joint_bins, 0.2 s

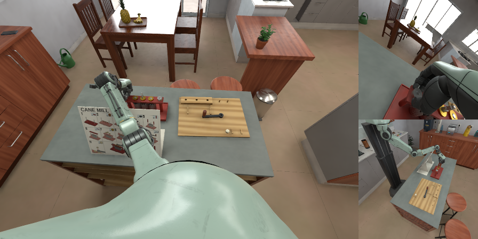R joints -43 44 63 -24 -78 41, 672 470 158, 0 1 -100, 100 4 0, 21, tips 17 34 148, 31 73 149, 8 76 150, -13 51 67. Torso joints 740. Base. Head 11 56. Camera 100 14 848, 55 11 -83, 19 -98 0

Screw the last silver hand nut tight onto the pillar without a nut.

125 133 118 117 122 150 15 128 128 128 128 128 128 128 128 128 128 128 128 128 128 128 128 128 128
